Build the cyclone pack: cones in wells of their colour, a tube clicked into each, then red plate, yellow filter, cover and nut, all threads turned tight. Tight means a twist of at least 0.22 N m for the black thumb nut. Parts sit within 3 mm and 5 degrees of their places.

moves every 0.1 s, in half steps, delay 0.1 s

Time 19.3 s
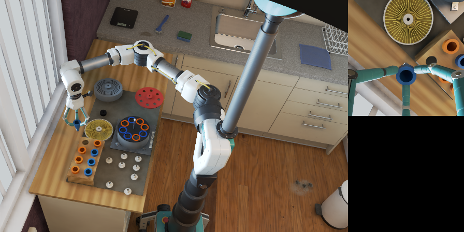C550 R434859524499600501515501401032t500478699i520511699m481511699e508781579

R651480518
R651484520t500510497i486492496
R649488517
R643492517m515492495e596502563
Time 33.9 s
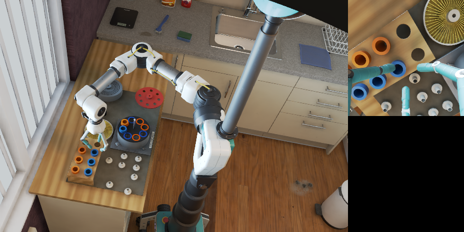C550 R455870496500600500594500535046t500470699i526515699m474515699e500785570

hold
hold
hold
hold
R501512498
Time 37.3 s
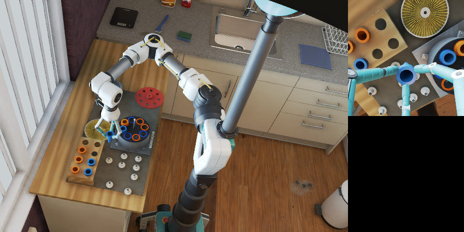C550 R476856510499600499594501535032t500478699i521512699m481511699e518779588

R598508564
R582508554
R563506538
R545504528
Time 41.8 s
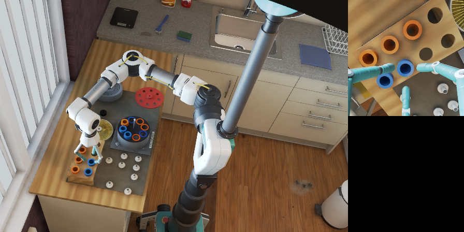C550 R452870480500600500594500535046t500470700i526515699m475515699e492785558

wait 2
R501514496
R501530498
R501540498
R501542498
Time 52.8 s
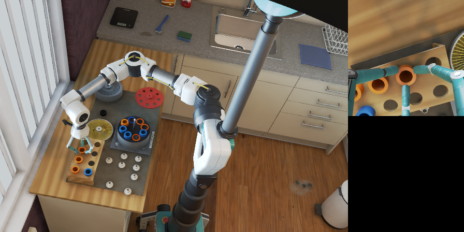C550 R438879496500600500582500557031t500479698i518511699m480511699e495790563

R505424498t500512497
R513400500t500514496i481488493m520489493
R538390506500498500500i481489493m519489493
R570394511
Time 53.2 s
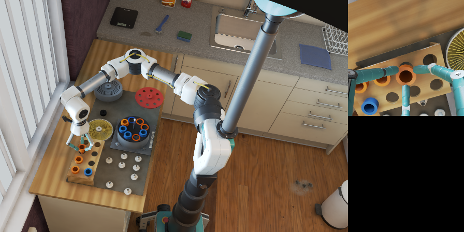C550 R439869496500600500583500556031t500478698i519511699m480511699e496784565

R603414517e548460565
R626438522e558470573
R640460525t500513496i482489493e564478575
R647476529
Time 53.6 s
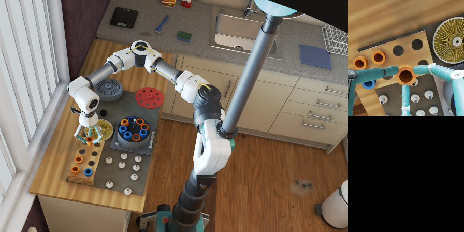C550 R453856499499600500582501557031t500478698i518511699m480511699e504778574

R647484536
R643488545
R639488556501498498500t500514496i480488493m520489493
R635488567
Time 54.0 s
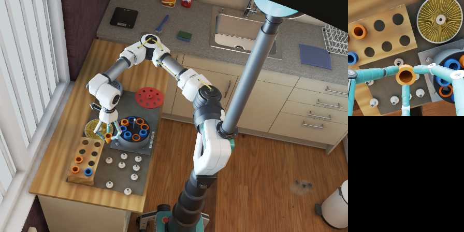C550 R474854505499600500582501557031t500478698i519511699m480511699e515778586

R628488580
R620490590
R613492598
R607496602t500513496i481489493
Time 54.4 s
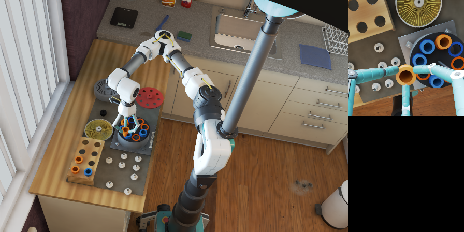C550 R493852517499600500582501558031t500478698i518511699m480511699e534780598

R599506601
R591520594501498498500
R574536577
R556546555
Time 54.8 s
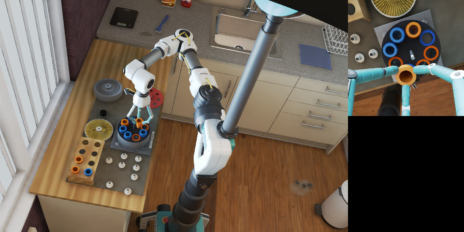C550 R508854532499600500581501558031t500478698i519511699m480511699e559784607

R535546532
R518540515
R509526505
hold
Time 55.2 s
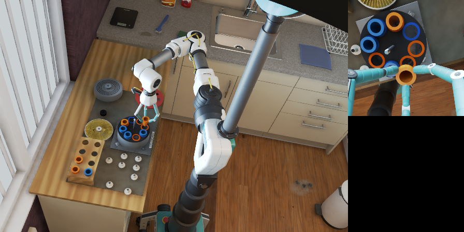C550 R513861538500600500581500559031t500478698i519511699m480511699e567785608

hold
hold
hold
R500518500
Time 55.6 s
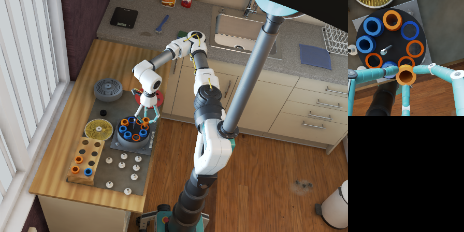C550 R514862538500600500581500559031t500478698i519511699m480511699e568785608

R499538502
R499556502
R500558500
R501552498
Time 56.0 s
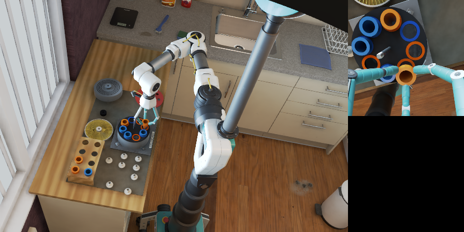C550 R513869539500600500581500559031t500478698i519511699m480511699e567786608

R501542496t500510498i485491495m516491495
R501528496t500503499i495497498m505497498
Rt500499500i501500500m499500500
R501508496t500499500i501501500m499501500
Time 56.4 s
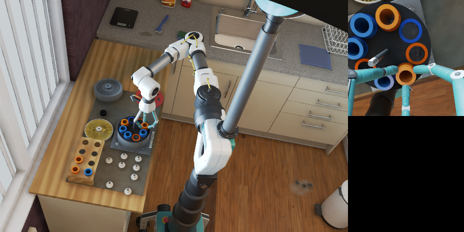C550 R513875539500600500581500559033t500477698i520511699m479512699e566786608

R501502496t500499500i501501500m499501500
Rt500498500i502501500m498501500
R503498499t500496500i503502500m497502500
Rt500497500
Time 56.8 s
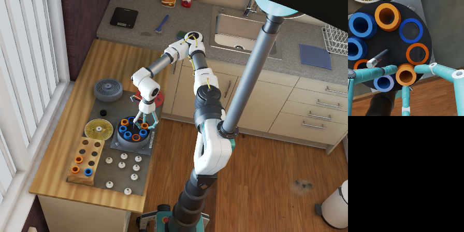C550 R513875539500600500581500559039t500474698i522513699m477513699e566786608

Rt500498500i503502500m498501500
R503494497t500498500
R501478496t500498501i502501501
R500458494
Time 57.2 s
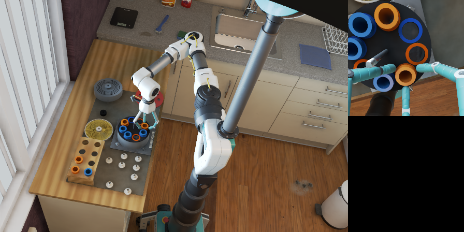C550 R513875539500600500581500559045t500471699i525515699m475514699e566786608

R494430481500498500500i501500500m499501500
R489410462500494500500
R475412429500490500500e417484488
R462426401500490500500
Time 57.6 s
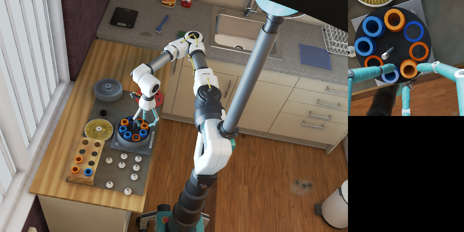C550 R511863535500600500580500560046t500471699i526515699m474515699e561785607

R445446384500488500500
R428462379500488500500
R407472395500488500500
R387476415500488500500
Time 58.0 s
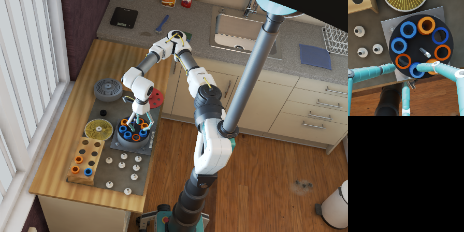C550 R501857518500600500576500565046t500471699i526515699m474515699e536783599

R372484437500490500500
R362490451500488500500
R362504451499488502500
R365514445499488502500
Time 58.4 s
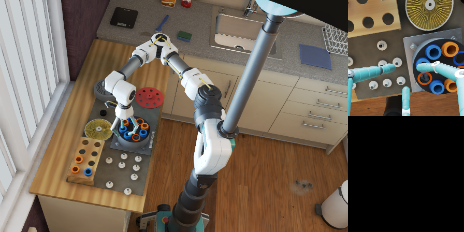C550 R481855510501600500572499570046t500471699i526515699m474515699e519783589

R370526437499488502500
R373532427499490502500
R378540420499488502500
R383544418501488503500
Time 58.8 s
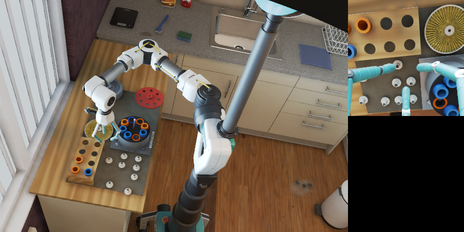C550 R461860500501600500568499574046t500471699i526515699m474515699e505785576

R391546419501488503500e425480404
R399544422501490503500
R411538430499492504500
R425530442499494504500
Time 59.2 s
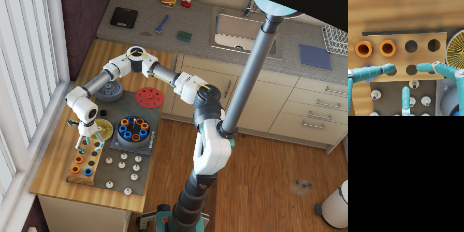C550 R445867488501600500563499577046t500471699i526515699m474515699e494784561

R444524456
R462516469
R477508481
hold
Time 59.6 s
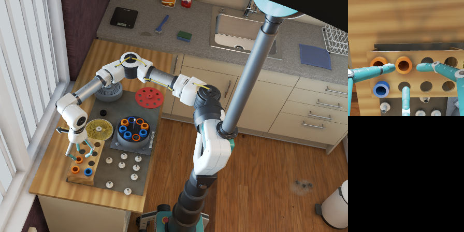C550 R437870483500600500562500578046t500471699i526515699m474515699e490785554

R498500495
hold
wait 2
R501514496
R501528498
